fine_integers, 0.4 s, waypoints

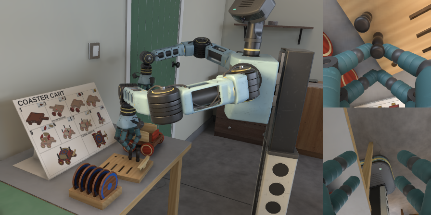R 561 -223 158, 1 -1 -100, -30 -95 0, 47, tips 19 -32 131, 19 32 131, -19 31 131, -19 -31 131. L 481 193 71, 0 0 -100, 51 86 0, 5, tips 19 11 129, 19 -10 130, -19 -4 128, -19 5 128. Base. Camera 91 1117 533, 26 -92 -28, -96 -28 5
56097,-22331,15824,31006,-4741,160,4694,1852,-3156,13133,1857,3158,13140,-1857,3098,13085,-1857,-3146,13115,48092,19340,7109,-8336,-30260,64,497,1866,1092,12922,1857,-1024,12993,-1857,-410,12777,-1857,538,12777,0,0,0

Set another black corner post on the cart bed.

56088,-22335,15829,31006,-4741,161,4683,1853,-3152,13137,1857,3151,13146,-1857,3078,13086,-1857,-3142,13121,44911,12369,21743,-10110,-29697,-15,0,1861,-1377,11445,1857,2652,10205,-1857,2681,10281,-1857,-2545,10384,1,-9,-3
